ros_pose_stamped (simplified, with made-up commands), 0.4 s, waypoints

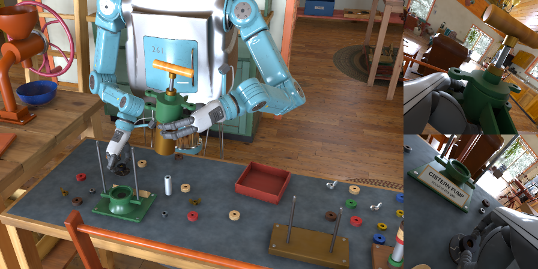R 375 -101 13, 0 0 -100, 97 -24 0, 13, tips 18 27 107, 17 65 108, 7 43 65. L 554 163 332, 5 -95 -30, -100 -6 4, 46, tips 15 -17 124, 23 -77 125, 5 -79 125. Base. Camera 1319 493 788, -82 -26 -51, -30 95 0
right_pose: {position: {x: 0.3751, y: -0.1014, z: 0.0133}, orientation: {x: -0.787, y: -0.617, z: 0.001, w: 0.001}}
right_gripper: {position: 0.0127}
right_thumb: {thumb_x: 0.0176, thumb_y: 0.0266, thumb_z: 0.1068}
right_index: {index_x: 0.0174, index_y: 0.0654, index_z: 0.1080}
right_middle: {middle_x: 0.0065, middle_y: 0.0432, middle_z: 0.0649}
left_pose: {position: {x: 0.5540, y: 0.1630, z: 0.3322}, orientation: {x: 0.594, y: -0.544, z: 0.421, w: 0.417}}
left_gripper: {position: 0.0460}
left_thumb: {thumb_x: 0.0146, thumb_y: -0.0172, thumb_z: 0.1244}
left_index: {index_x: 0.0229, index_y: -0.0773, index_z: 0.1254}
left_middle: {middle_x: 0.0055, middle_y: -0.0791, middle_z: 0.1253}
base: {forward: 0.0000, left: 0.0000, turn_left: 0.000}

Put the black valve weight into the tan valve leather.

right_pose: {position: {x: 0.3642, y: -0.1117, z: 0.0480}, orientation: {x: -0.785, y: -0.619, z: -0.001, w: 0.000}}
right_gripper: {position: 0.0000}
right_thumb: {thumb_x: 0.0170, thumb_y: 0.0310, thumb_z: 0.1049}
right_index: {index_x: 0.0185, index_y: 0.0590, index_z: 0.1053}
right_middle: {middle_x: 0.0065, middle_y: 0.0437, middle_z: 0.0641}
left_pose: {position: {x: 0.5531, y: 0.1634, z: 0.3353}, orientation: {x: 0.594, y: -0.544, z: 0.421, w: 0.416}}
left_gripper: {position: 0.0317}
left_thumb: {thumb_x: 0.0231, thumb_y: -0.0582, thumb_z: 0.1104}
left_index: {index_x: 0.0215, index_y: -0.0547, index_z: 0.1202}
left_middle: {middle_x: 0.0055, middle_y: -0.0585, middle_z: 0.1191}
base: {forward: -0.0004, left: 0.0003, turn_left: 0.000}
